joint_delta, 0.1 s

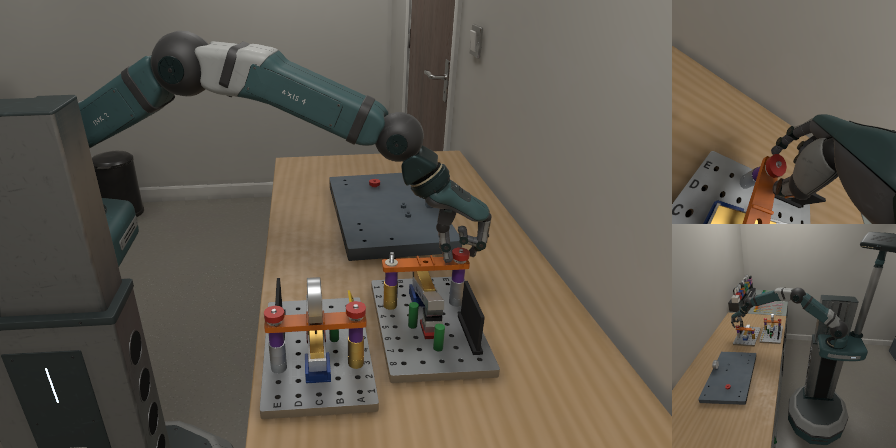R joints 104 51 62 30 0, -110 -722 126, 0 0 -100, -25 -97 0, 15, tips 3 26 124, 29 66 126, 7 45 70. Torso joints 620. Base. Camera -880 -468 596, 88 -5 -46, -6 -100 -2

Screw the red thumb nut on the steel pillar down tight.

R500500500500500488t499510500i501491499m500500499 B500500500
